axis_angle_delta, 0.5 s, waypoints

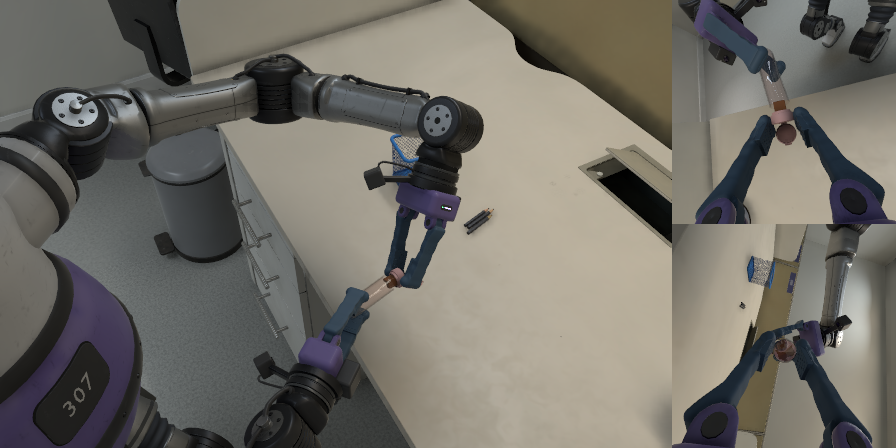R 453 226 912, 9 100 0, 0 0 100, 23. L 499 301 917, -12 -65 -75, -71 58 -39, 25. Camera 651 -297 1643, -27 65 -71, 94 33 -6

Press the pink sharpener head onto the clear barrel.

right position: 0.0 0.1 0.0; rotation: -0.47 -0.54 0.70 0.1; gripper: 0.0
left position: -0.5 -0.1 0.1; rotation: 0.15 -0.17 0.97 6.7; gripper: 0.0
